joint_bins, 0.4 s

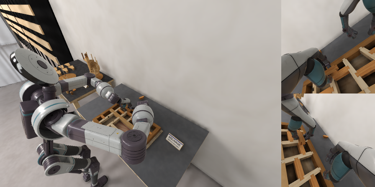R joints 124 71 -121 114 76 -33 13, 651 -314 928, 0 1 -100, 82 58 0, 33, tips 21 32 153, 34 85 154, 9 85 155. L joints 95 19 -94 114 33 -96 94, 609 -113 895, 2 7 -100, -100 -1 -2, 19, tips 21 -38 153, 33 -78 154, 9 -77 155. Torso joints 481. Base. Camera 72 -907 1848, 53 57 -63, 69 -72 -6

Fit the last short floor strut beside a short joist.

118 86 134 94 170 138 84 71 128 128 128 128 128 128 128 128 128 122 137 119 172 122 98 150 8 128 128 128 128 128 128 128 128 128 127 128 128 128
